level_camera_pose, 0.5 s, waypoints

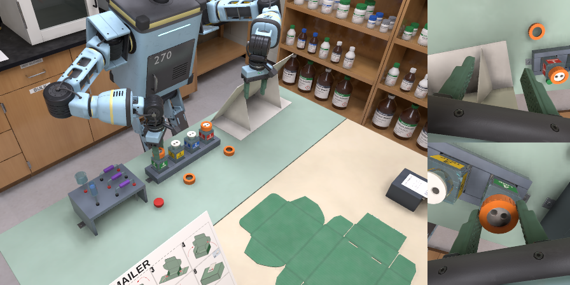R -197 926 1016, 0 100 0, -16 0 -99, 46. L 176 783 1214, 0 100 0, -92 0 -40, 62. Base. Camera 1044, 1 65 76, 100 -2 0
R451732504500600500484500401046 L544696554500600500408500460062 B500500500

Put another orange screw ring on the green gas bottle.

R451732504500600500404500472036 L544696553
